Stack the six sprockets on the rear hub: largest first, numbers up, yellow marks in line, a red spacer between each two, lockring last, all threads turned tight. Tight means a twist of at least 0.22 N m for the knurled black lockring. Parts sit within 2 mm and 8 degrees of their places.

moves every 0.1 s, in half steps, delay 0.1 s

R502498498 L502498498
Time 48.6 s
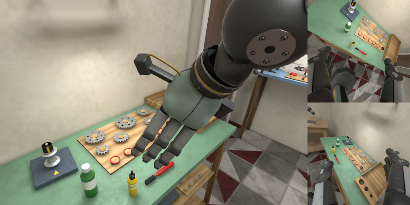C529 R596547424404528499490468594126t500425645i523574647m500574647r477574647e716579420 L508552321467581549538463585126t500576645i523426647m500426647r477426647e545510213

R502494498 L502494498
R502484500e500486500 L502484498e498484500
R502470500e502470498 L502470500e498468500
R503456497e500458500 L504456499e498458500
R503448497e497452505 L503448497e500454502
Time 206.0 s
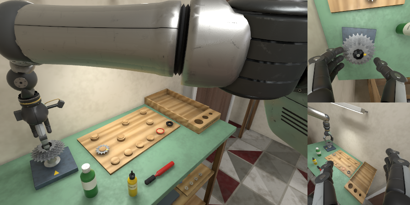C529 R590517437408528528519468593126t500425645i523574647m500574647r477574647e704549395 L404612378501600500558499419076t500548645i523454646m500454647r477454646e451513326

Lt500518502i500462494m500482501r500464496
Lt500521501i500451485m500476500r500455487
Lt500519499i500460483m500480498r500463486
Li500477487r500479489
Lt500508498r500490493
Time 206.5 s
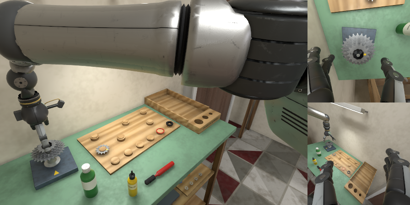C529 R590517437408528528519468593126t500425645i523574647m500574647r477574647e704549395 L404612378501600500558499419124t500570647i523404634m500429647r477406636e451513326

Li500496497r500494495
hold
L518488506500502500500t500497499m500504500
L545472521500508502500t500493500m500507500
L571464536500512502500t500490500m500510500e499478486
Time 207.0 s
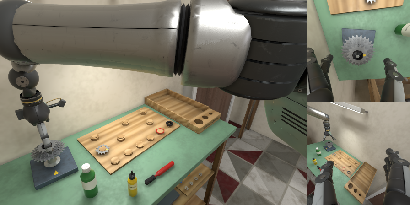C529 R590517437408528528519468593126t500425645i523574647m500574647r477574647e704549395 L407611379501600500557499418126t500573645i523397629m500429647r477398630e451513326

L587472543500512500500t500490500m500510500e500480498
L592482546500512500500t500491500m500511500e502488508
L594488549500514500500t500492500m500511500e504490518
L594494547500514498500t500494500m500511500
L594496547500512498500t500494500m500511500
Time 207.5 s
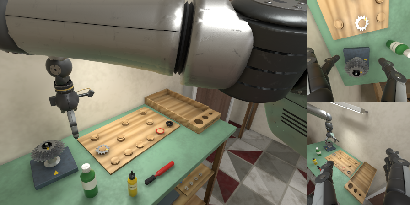C529 R590517437408528528519468593126t500425645i523574647m500574647r477574647e704549396 L427606390500600500548500412100t500561646i523397629m500443647r477398629e450508324

L592500546500512500500t500494499m500512497
L592502546500512500500t500493499m500512493
L594504545502512500500t500492500m500511489
L594504547502514500500t500491499m500510486e520496557
L592508546500514500500t500491496m500504493e524496562
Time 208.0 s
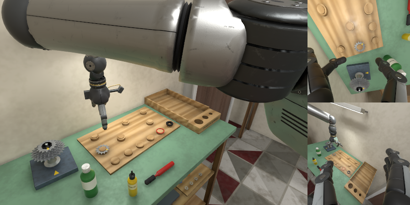C529 R590517437408528528519468593126t500425645i523574647m500574647r477574647e704549396 L452606403500600500537500407073t500552645i523397629m500462640r477398629e453508333

L592510548500512500500t500490493m500503495e526502564
L594514547500512498500t500491490m500501498e531510567
L592516548502514498500t500492490e537508570
L589520544502514500500t500496493
L589522542500512500500t500498495
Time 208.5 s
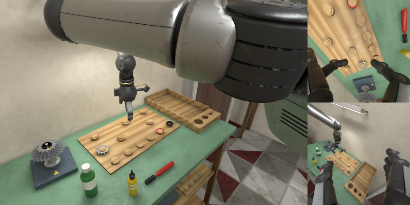C529 R590517437408528528519468593126t500425645i523574647m500574647r477574647e704549396 L480611417501600500524500403051t500537635i523397629m500468631r477398629e460509350

L587526545500512500500t500498496
L587532545502514500500t500498499m500502499
L583540542502514500500t500498502i500502502m500506498r500501501
L578548541500512500500t500499499i500500499m500499500r500500499e565526564
L569556536500512500500m500498501
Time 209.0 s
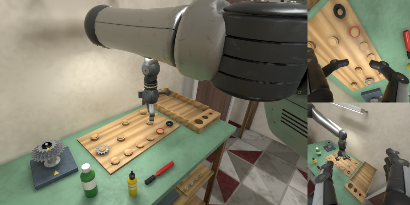C529 R590517437408528528519469593126t500425645i523574647m500574647r477574647e704549396 L503620429500600500512500401045t500534631i523398630m500471629r477398630e473515367

L557566529502512502500i500499499
L538566516502512502500i500496497r500496496
L522554510502510500500i500496496r500496496
L507534503502506500500i500498498r500496496
L502518498r500496496
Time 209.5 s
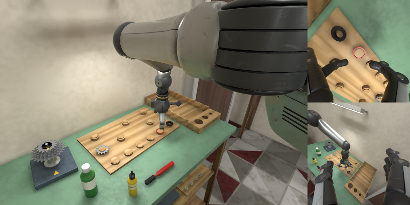C529 R591517437408528528519469593126t500425645i523574647m500574647r477574647e704549395 L515636435500600500502500400047t500533629i523397629m500469631r477401632e487524378

L499506496r500496496
Lr500496496
hold
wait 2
L498498498r500496496
L495498497
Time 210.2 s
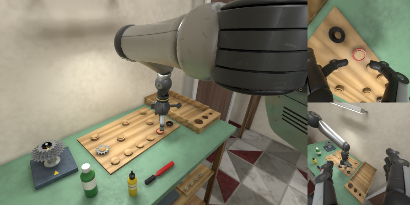C529 R591517437408528528519469593126t500425645i523574647m500574647r477574647e704549395 L515638435500600500502500400047t500533629i523397629m500469631r477401633e487526378

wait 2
Lr500496496
hold
L500504498
L500526498
L501546496500500498500r500496496
